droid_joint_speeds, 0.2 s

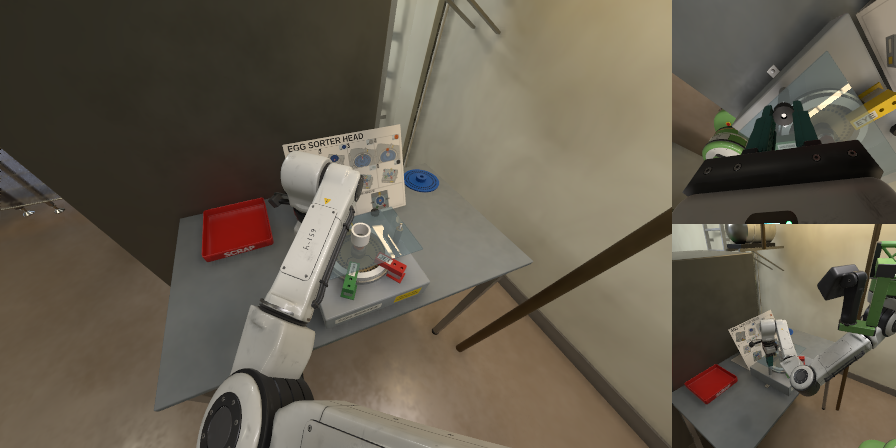R joints -52 56 84 112 120 107 -99, 819 26 978, 0 0 -100, 71 -70 0, 27. Torso joints 525. Base. Camera 509 154 1444, 57 -35 -75, -52 -85 0

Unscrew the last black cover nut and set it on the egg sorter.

[0.08, -0.23, -0.24, -0.02, 0.19, 0.23, -1.40, 1.00, 0.000, 0.000, 0.000, 0.00]
